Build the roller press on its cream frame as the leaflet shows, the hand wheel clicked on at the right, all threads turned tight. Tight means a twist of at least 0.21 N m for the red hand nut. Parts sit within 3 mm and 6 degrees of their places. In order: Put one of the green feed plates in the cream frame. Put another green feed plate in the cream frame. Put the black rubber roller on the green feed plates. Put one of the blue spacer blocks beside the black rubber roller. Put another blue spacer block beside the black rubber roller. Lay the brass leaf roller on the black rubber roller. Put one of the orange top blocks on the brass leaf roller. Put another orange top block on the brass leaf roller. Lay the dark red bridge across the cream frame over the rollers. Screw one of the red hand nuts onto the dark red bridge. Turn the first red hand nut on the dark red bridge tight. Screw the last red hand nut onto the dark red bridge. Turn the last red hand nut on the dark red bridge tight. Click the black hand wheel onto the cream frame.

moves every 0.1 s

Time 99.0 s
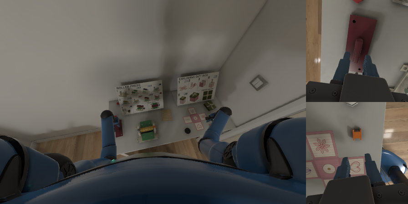C558 R626721331499600500528500404034e571649273 L417722327500600500597500524030e440654250

R535506503500512499500
R523504502500508499500
R510501501
hold
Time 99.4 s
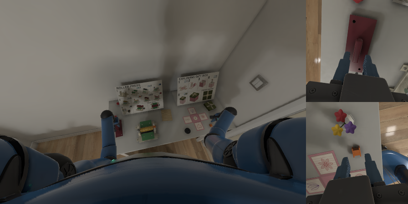C558 R634723332499600499518500402034e579645278 L417722327500600500597500524030e440654250

R500500500
hold
hold
R500507501500501500500
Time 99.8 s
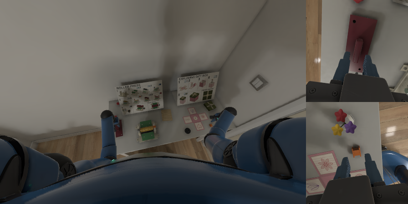C558 R634723332500600500518500402034e579645278 L417722327500600500597500524030e440654251

R499515501
R499518501501501499500
R500517500
R500515500
